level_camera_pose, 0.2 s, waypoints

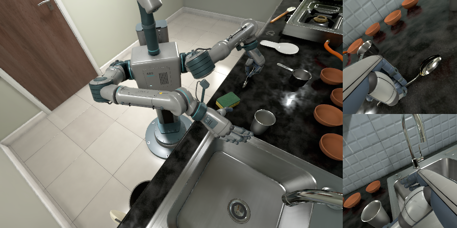R 191 483 298, 81 50 31, 35 0 -94, 93, tips 15 -10 122, 21 103 119, 4 105 123, -13 105 119, -28 101 98. L 369 614 676, -14 99 -5, -81 -9 57, 0, tips 15 -40 122, 23 -52 120, 6 -53 121, -8 -29 69, -17 -30 59. Camera 1534, -7 81 58, 100 9 0
R548621324581550531535500406093t500500500i500500500m500500500r500500500l500500500 L592653419486599495419491557000t500500500i500500500m500500500r500500500l500500500

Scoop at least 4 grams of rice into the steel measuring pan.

L592654419t503479490i498507497m499506497r500500497l500499498
